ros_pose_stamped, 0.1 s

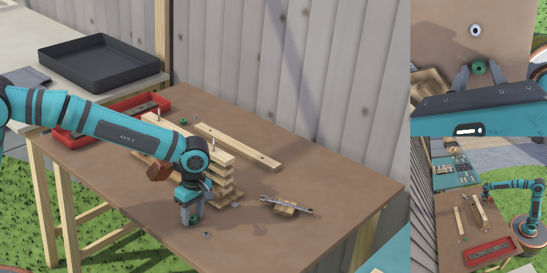R 470 -541 19, 0 0 -100, -98 22 0, 46. Camera -587 -1222 1052, 73 45 -51, 54 -84 3
pose: {position: {x: 0.4700, y: -0.5408, z: 0.0186}, orientation: {x: 0.626, y: -0.780, z: -0.002, w: 0.000}}
gripper: {position: 0.0465}

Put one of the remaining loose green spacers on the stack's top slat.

pose: {position: {x: 0.4695, y: -0.5411, z: 0.0191}, orientation: {x: 0.626, y: -0.780, z: -0.002, w: 0.000}}
gripper: {position: 0.0205}
